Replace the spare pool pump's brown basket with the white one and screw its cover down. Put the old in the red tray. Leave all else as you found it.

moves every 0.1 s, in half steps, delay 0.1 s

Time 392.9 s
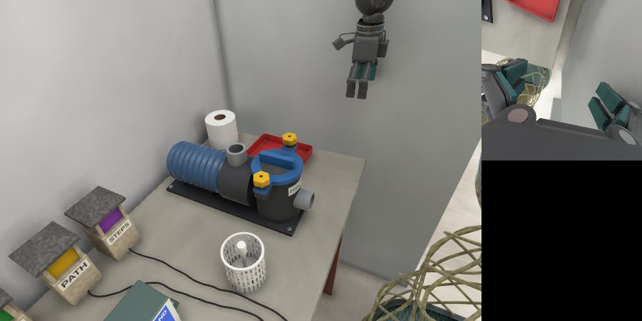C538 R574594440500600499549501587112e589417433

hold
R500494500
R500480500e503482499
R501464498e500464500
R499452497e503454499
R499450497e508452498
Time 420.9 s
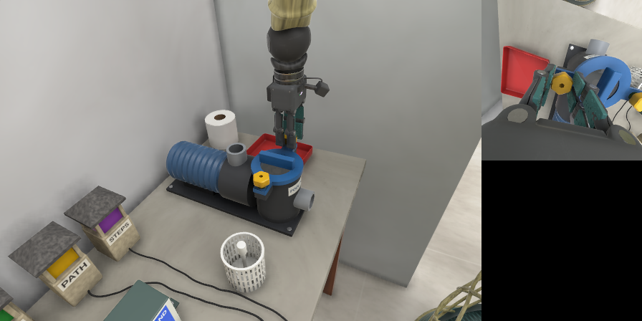C538 R519602399500600499448499414033e533434351

hold
R501500498500488500500
R501500498500464500500
R501500498500438500500
R501500498500412500500
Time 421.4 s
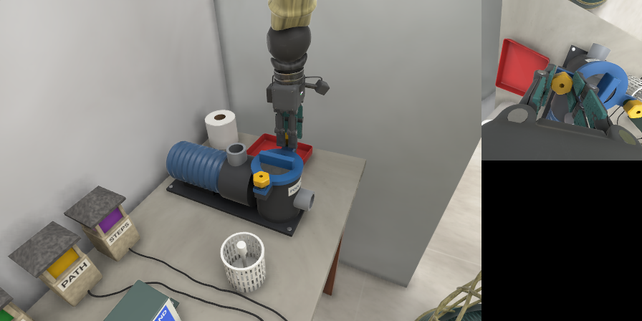C538 R519602399500600499465499406033e533433354

R501500498500394500500
R501500498500390500500
R501500498500390500500
R501500498500390500500
R501500498498390499500
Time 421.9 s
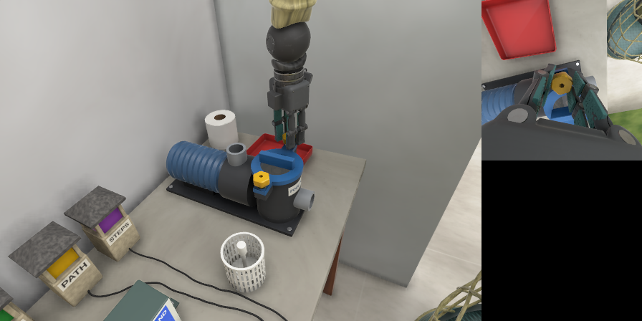C538 R519601399501600500559499419033e537428371

R503500499498390499500
R503500499498390499500
R503500499498392499500
R503500499498392499500
R503500499498390499500
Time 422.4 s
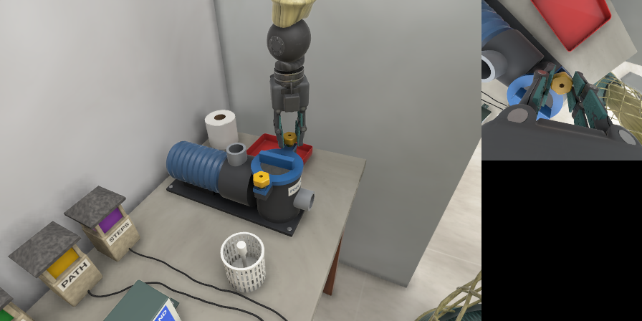C538 R519601399500600500599500510033e541426383

R503500499498390499500
R503500499498392499500
R503500499499392497500
R503500499499390497500
R503500499499390497500
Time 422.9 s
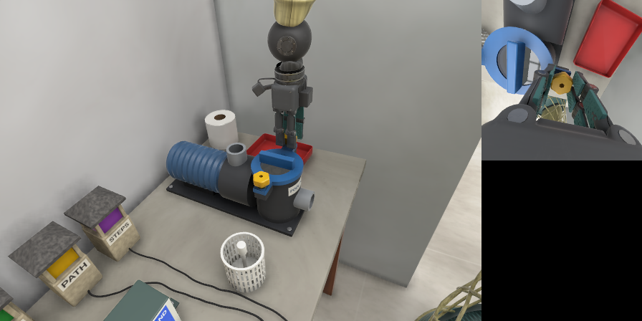C538 R519601399499600500531500595033e544426393

R502500501499392497500
R503500502499392497500
R503500502499390497500
R502500501499390497500
R502500501500392496500
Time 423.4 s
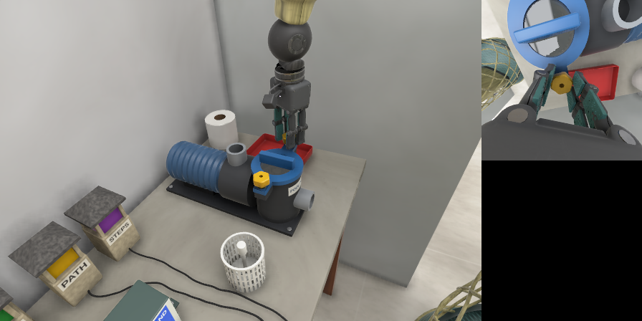C538 R519601399499600499441500581033e546426400

R502500501502392497500
R502498501501392498500
R502498501501392498500e531516575
R503496502501390498500
R503496502501390498500
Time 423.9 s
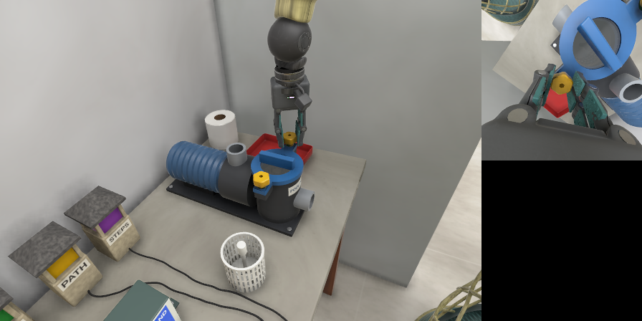C538 R519601399500600499400500491033e552428415

R502494501501392498500
R502492501501402498500
R502492501501420498500
R502490501501448498500
R502490501501476498500
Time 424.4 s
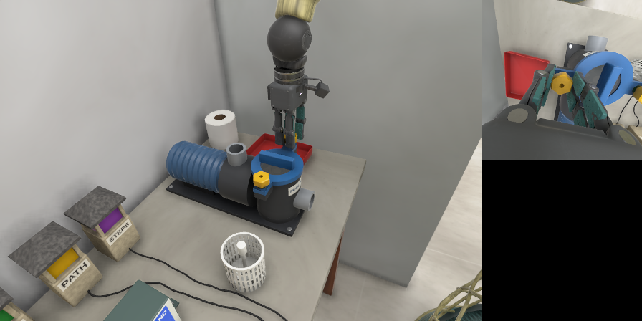C538 R519601399500600499444499417033e560435434

hold
hold
R503498499500500500500
hold
hold
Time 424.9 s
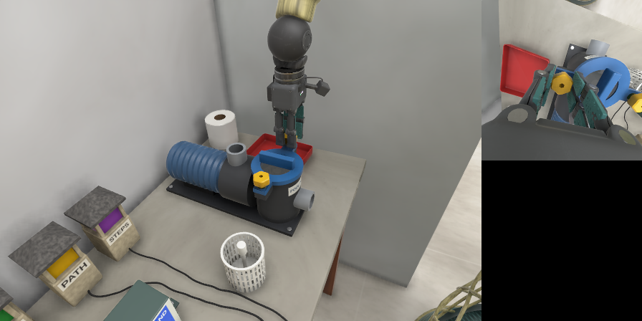C538 R519601399500600499451499413033e561436436

hold
R501498498500500500500
hold
hold
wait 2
R501498498500500500518
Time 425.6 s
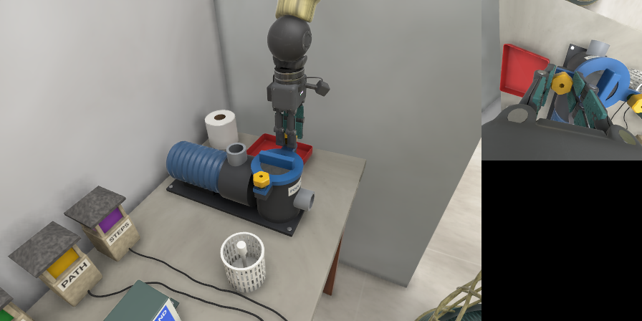C538 R519601399500600499451499413033e561436436

hold
hold
hold
R502498501501518498500
R502496501501542498500
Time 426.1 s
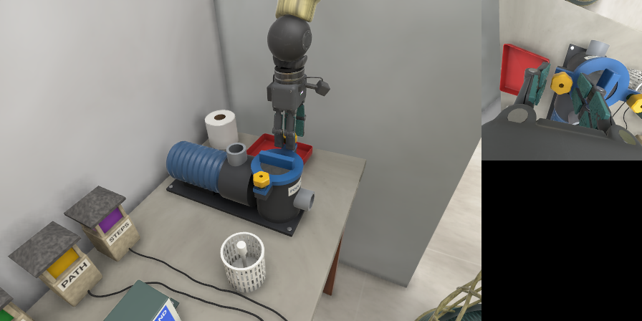C538 R519601399500600499450499414051e561436436

R500494500503566499500e484478462
R501496498502588501500
R501500498500604500500
R500500500500610500500
R500500500502610501500
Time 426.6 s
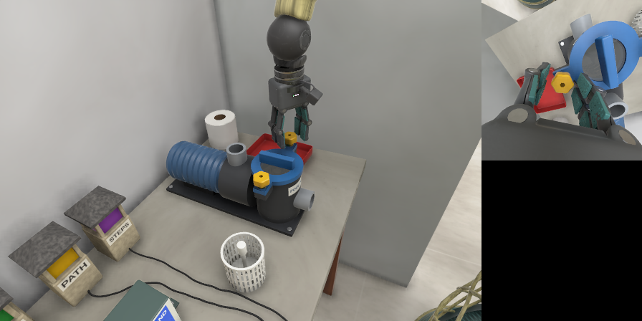C538 R519600399501600499404500473051e556431424

R501500498502608501500
R502500497500610500500
R501500498500610500500
R502502501501596498500
R500502500501574498500
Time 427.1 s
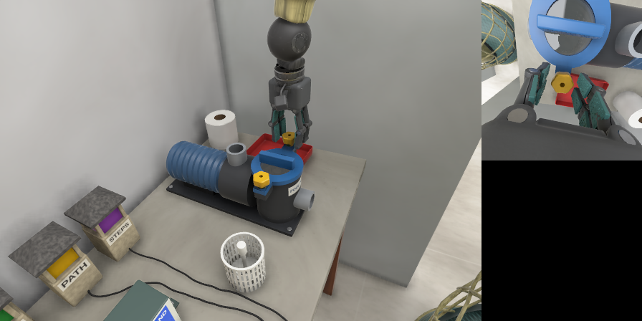C538 R519601399501600500428501569051e548426405

R500500500500548500500
hold
hold
R501500498
R499500497500500500460
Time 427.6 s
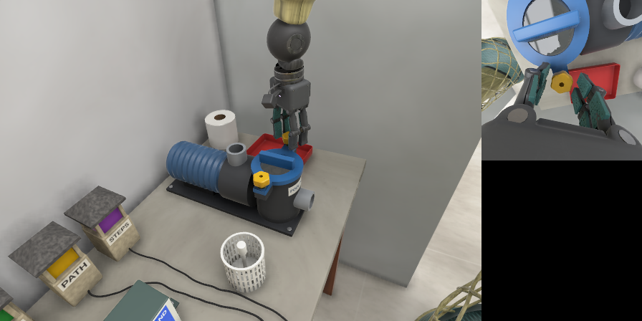C538 R519601399501600499451501587051e547426401

R501500498502500501460
R501498498502500501460
R500498500500500500465
hold
hold
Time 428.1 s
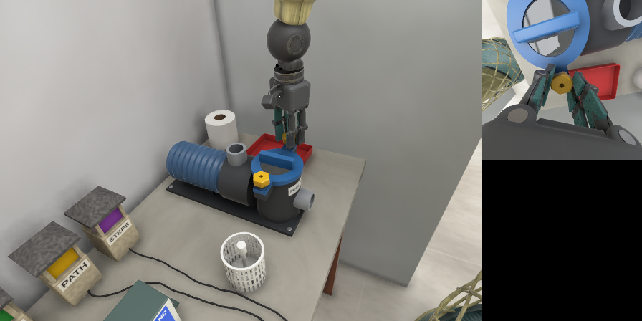C538 R519601399500600500451501587033e546426400

R502498501500488500500
R502498501500464500500
R502498501500436500500
R502498501500410500500
R502498501500396500500
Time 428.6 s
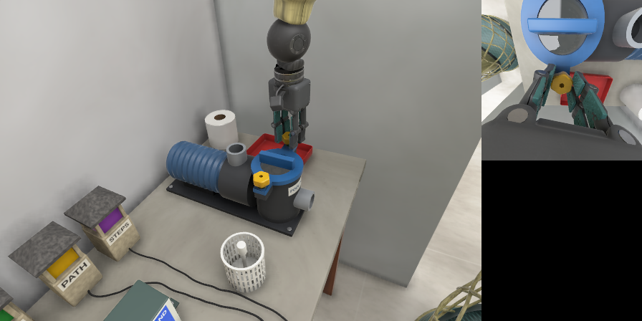C538 R519601399500600500424500565033e547427403

R503496499498390499500
R503496499498388499500e533516579
R503494499498388499500
R503494499499390497500
R503492499499390497500e547532599
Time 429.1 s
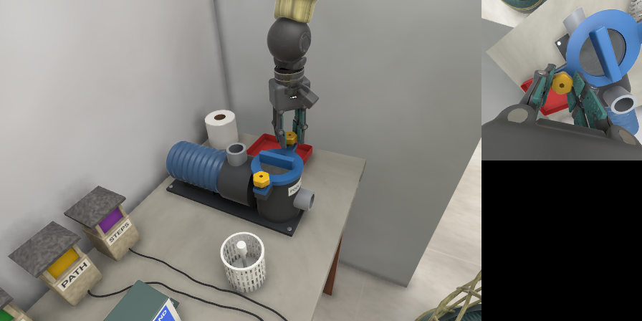C538 R519601399500600500405500468033e553429418

R503490499499402497500e545532591
R503490499499424497500e535526569
R503488499499452497500
R503488499499478497500
hold
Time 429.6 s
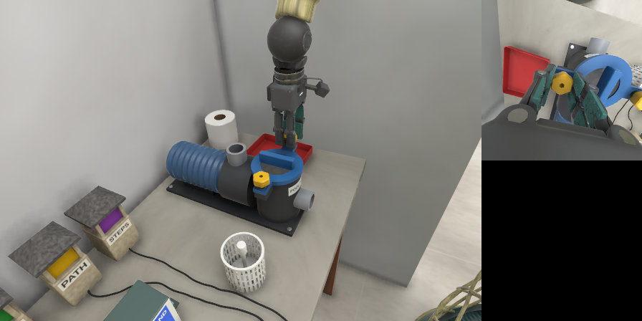C538 R519601399500600500449500414033e561436435

hold
R503498499500500500500
hold
hold
hold
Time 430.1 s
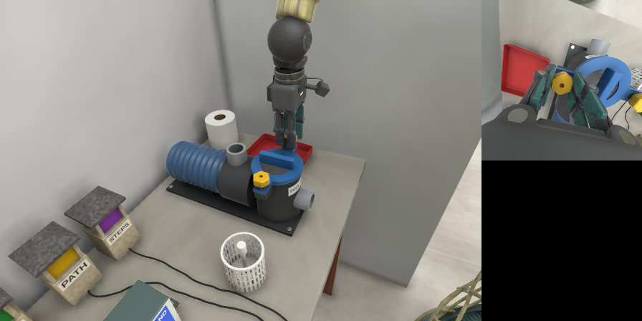C538 R519601399499600500450499413033e561436435

R501498498500500500500
hold
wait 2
R501498498500500500518
hold
R500498500
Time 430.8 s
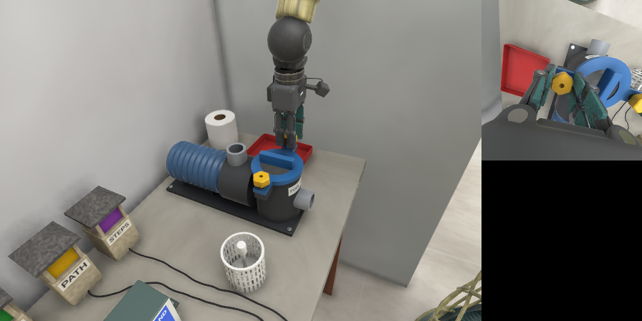C538 R519601399499600500451500413042e561436435

hold
hold
R503496499501518498500
R503492499501542498500
R503492499500568500500
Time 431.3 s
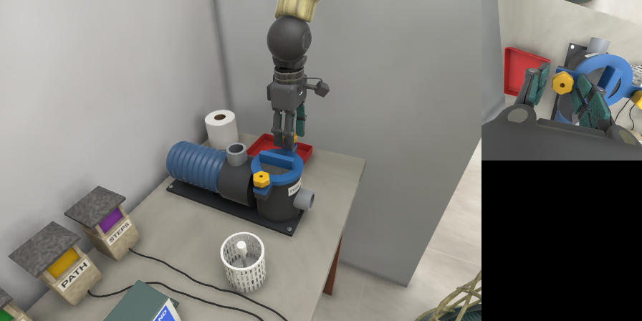C538 R519600399500600500438500422051e560435433

R501496498500592500500
R501500498500604500500e471476437
R501502498500608500500
R501502498500610500500
R500500500503610499500
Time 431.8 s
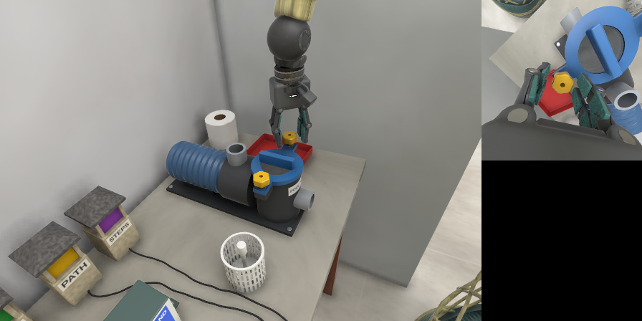C538 R519601399500600499400500496051e554429420

R501500498503608499500
R501500498502608501500
R501500498500596500500
R500500500500572500500
R500500500500544500500
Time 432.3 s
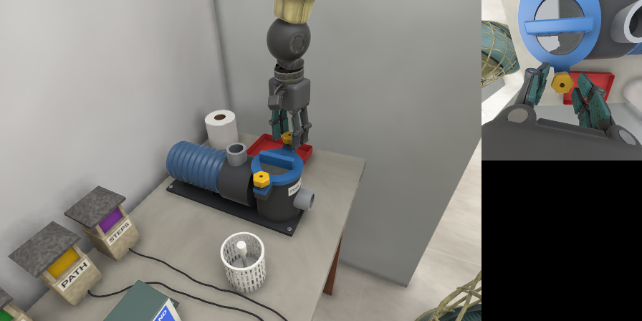C538 R519601399501600500440501580051e547426403

R501500498500518500500
hold
R502500501500498500460
R502500501500498500460
R500498500500500500460
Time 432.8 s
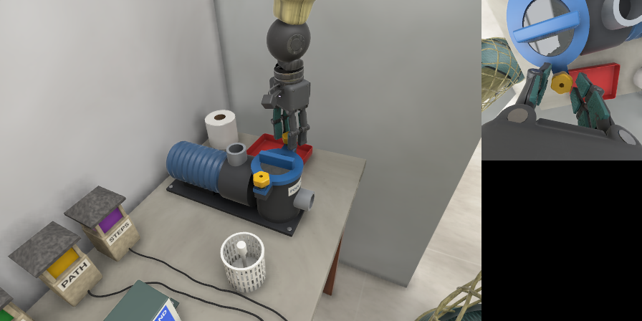C538 R519601399501600499451501587035e547426401

R500498500500500500465
hold
R500498500500484500500
R500498500500462500500
R500498500500434500500
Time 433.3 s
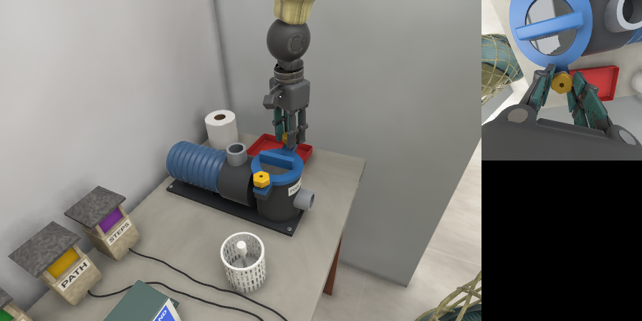C538 R519601399501600500440501580033e547426403

R500498500500408500500
R501498498500394500500
R501496498498392499500e528512569
R501496498498392499500
R503494499498390499500e540522591
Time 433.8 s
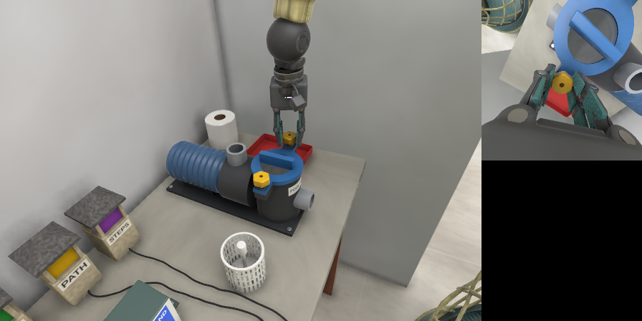C538 R519601399500600500400500507033e551428412

R503494499498390499500
R503492499498392499500
R503494499498406499500e539532578
R503496499499426497500
R504498498501456498500
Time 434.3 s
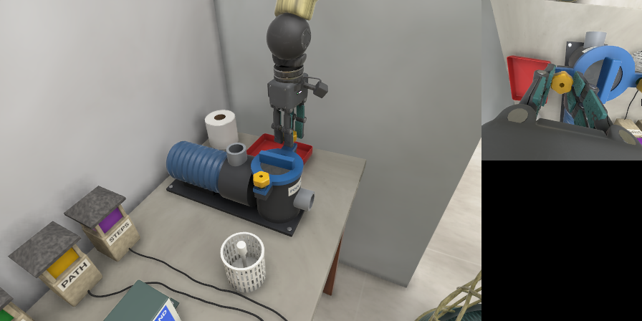C538 R518600399501600500443500418033e562436436

R504498498500482500500
hold
hold
R503498499
R503490499
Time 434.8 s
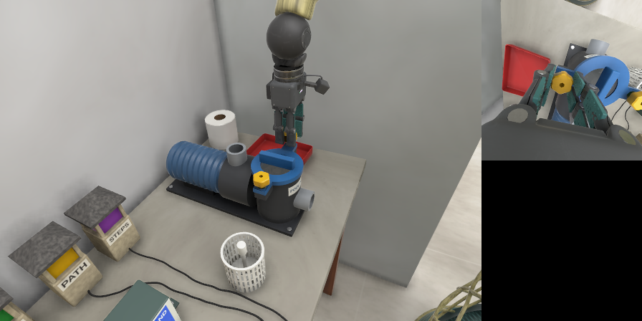C538 R519600399500600500450500413033e562436437

R504482500
R504480500
R501482498500504500500
R499488497500526500500e504490493
R499494497500552500500e491484476
